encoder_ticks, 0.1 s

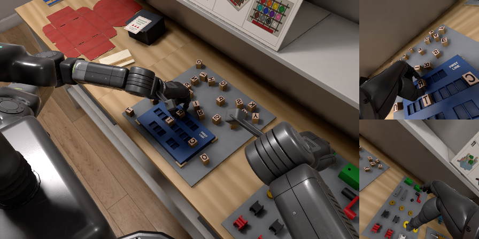R joints 131 59 -111 128 -103 74 -109, 434 -210 1032, 0 0 -100, 100 0 0, 96, tips 15 -12 123, 21 106 124, 4 106 125, -13 107 122, -28 104 102. L joints 55 55 -64 123 36 -79 66, 451 206 825, -3 -1 -100, -100 -3 3, 11, tips 16 -29 124, 15 -64 126, 7 -45 63, -10 -43 56, -22 -42 51. Torso joints 249. Base. Camera 115 -338 1612, 32 52 -79, 77 -63 -11
3544,2714,785,3504,873,2886,812,96,15,-12,123,21,106,124,4,106,125,-13,107,122,-28,104,102,2673,2669,1318,3450,2459,1145,2795,11,16,-29,124,15,-64,126,7,-45,63,-10,-43,56,-22,-42,51,249,0,0,2048

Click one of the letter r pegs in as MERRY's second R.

3543,2714,784,3504,873,2885,812,96,15,-12,123,21,106,124,4,106,125,-13,107,122,-28,104,102,2683,2672,1325,3457,2472,1134,2792,14,16,-26,123,15,-68,125,7,-44,64,-10,-43,56,-21,-42,51,250,0,0,2048
